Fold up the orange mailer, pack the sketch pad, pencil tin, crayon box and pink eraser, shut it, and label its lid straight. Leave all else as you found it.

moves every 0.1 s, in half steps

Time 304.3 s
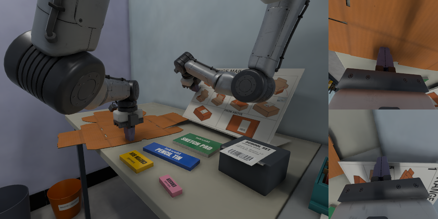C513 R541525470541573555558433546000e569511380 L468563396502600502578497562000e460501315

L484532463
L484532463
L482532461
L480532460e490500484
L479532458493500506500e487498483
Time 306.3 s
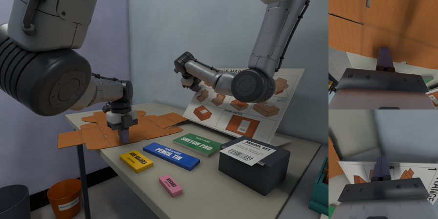C513 R542525470541573554558433547000e569511380 L464563392503600503578496562000e457500310

L474532455
L474534455
L477534456
L474532455
L474534455
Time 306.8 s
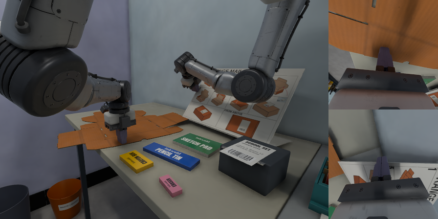C513 R542525470541573554558433547000e569511380 L462563390502600503578496562000e456500308

L474534455
L474534455
L474534455
L474534453
L474534453
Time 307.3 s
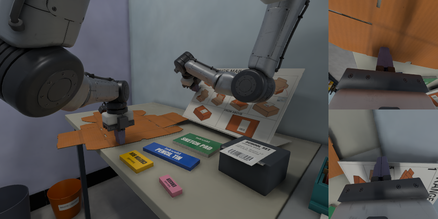C513 R542525470541573554558433546000e569511380 L461563389502600503578496562000e455499307

L474534453
L474534455
L474534453
L474534453491498506500
L474534453
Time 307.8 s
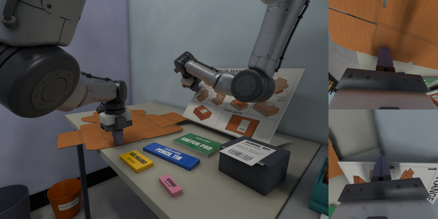C513 R542525470541573554558433546000e569511380 L460563387502600503578496562000e454499305

L474534455
L477534456
hold
hold
hold
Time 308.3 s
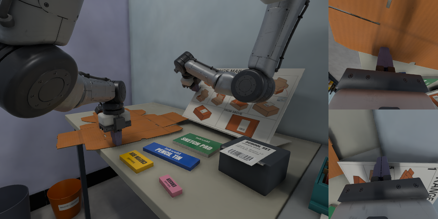C513 R541525470541573554558433546000e569511380 L459563386502600503578496562000e454499304

hold
hold
R518520506
hold
hold
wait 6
